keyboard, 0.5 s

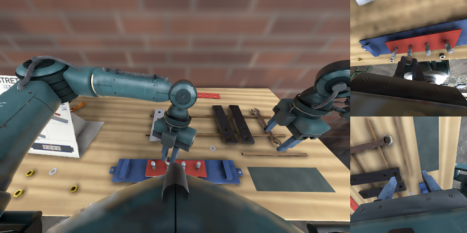R 330 325 219, 0 100 0, -2 0 -100, 68. L -21 352 159, -19 91 -36, 89 1 -46, 17. Base. Head 0 46. Camera 452, 0 72 70, 100 0 0

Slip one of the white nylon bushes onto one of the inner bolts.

L> f12 x17
